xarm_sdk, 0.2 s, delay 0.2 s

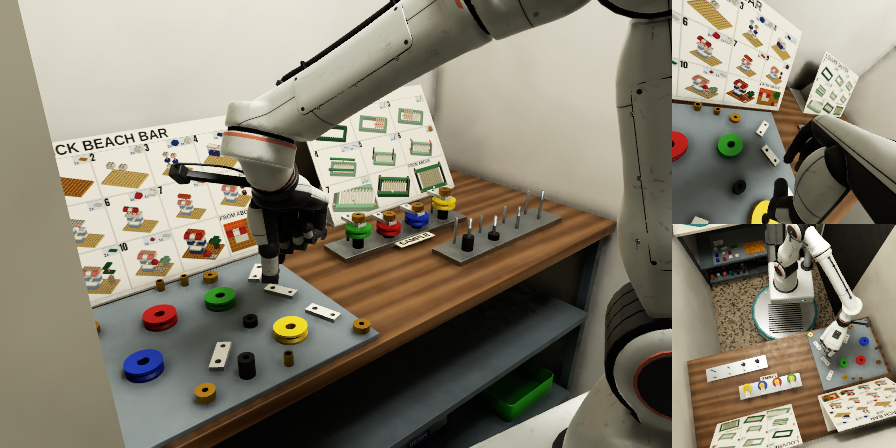R 545 224 916, 0 0 -100, 84 -54 0, 15, tips 25 41 154, 24 93 156, 9 61 105, -15 57 94, -31 56 84. Base. Camera -155 471 1330, 81 -41 -41, -45 -89 -1
arm.set_servo_cartesian([544.7, 223.7, 915.7, -179.8, 0.1, 57.1])
arm.set_gripper_position(95)
arm.move_thumb(24.5, 40.6, 154.3)
arm.move_index(24.5, 93.0, 156.4)
arm.move_middle(9.2, 61.3, 104.9)
arm.move_ring(-14.5, 57.2, 93.8)
arm.move_little(-30.8, 55.5, 84.2)
base.move(0.0, 0.0, 0.0)

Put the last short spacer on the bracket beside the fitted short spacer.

arm.set_servo_cartesian([539.6, 275.5, 871.0, -178.9, -0.3, 59.1])
arm.move_thumb(24.4, 40.8, 154.2)
arm.move_index(24.3, 92.3, 155.7)
arm.move_middle(9.2, 61.4, 105.1)
arm.move_ring(-14.2, 57.5, 93.0)
arm.move_little(-30.4, 55.5, 84.2)
base.move(-0.1, -0.2, 0.0)
